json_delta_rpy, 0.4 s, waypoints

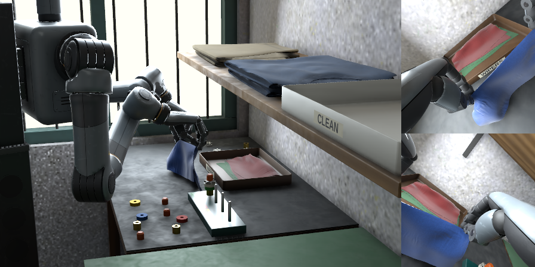R 439 -78 137, 35 -11 -93, 89 -27 37, 0, tips 17 50 119, 24 54 125, 6 53 124, -13 48 121. L 475 88 106, -8 2 -100, -95 29 8, 0, tips 14 -41 123, 24 -49 125, 6 -46 123, -13 -48 121. Base. Camera -443 -1588 633, 49 83 -26, 86 -51 -1

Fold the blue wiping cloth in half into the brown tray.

{"right": {"position": {"x": -0.1, "y": 0.2, "z": 0.2}, "thumb": {"thumb_x": 6.3, "thumb_y": 30.9, "thumb_z": -21.6}, "index": {"index_x": -2.0, "index_y": -28.1, "index_z": -15.4}, "middle": {"middle_x": 0.0, "middle_y": -13.8, "middle_z": -7.4}, "ring": {"ring_x": -0.2, "ring_y": 0.3, "ring_z": -0.1}}, "left": {"position": {"x": 3.1, "y": 2.1, "z": 21.3}, "rotation": {"roll": -2.0, "pitch": -6.2, "yaw": -2.2}, "thumb": {"thumb_x": 11.5, "thumb_y": -44.3, "thumb_z": -29.6}, "index": {"index_x": -1.9, "index_y": 29.9, "index_z": -16.7}, "middle": {"middle_x": 0.0, "middle_y": 11.8, "middle_z": -7.1}, "ring": {"ring_x": 0.4, "ring_y": -0.6, "ring_z": 0.0}}}
